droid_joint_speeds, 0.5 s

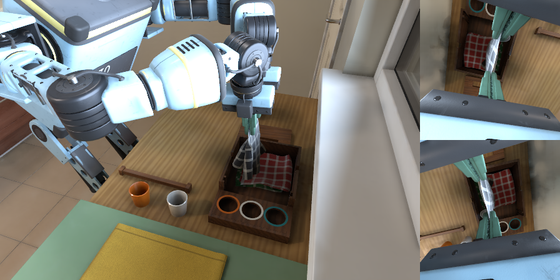R joints 121 21 -82 76 92 -87 -43, 611 -77 187, 8 19 -98, 99 12 10, 3. L joints 125 13 -89 75 92 -81 -21, 599 9 183, 12 -17 -98, -99 -13 -10, 2. Torso joints 359. Base. Camera 767 -633 605, -34 71 -62, 90 43 0

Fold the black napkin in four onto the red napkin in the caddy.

[0.02, 0.29, 0.05, 0.70, 0.17, -0.09, 0.46, 0.99, 0.02, 0.14, 0.10, 0.61, 0.10, -0.09, 0.48, 0.99, 0.010, 0.000, 0.000, 0.000]
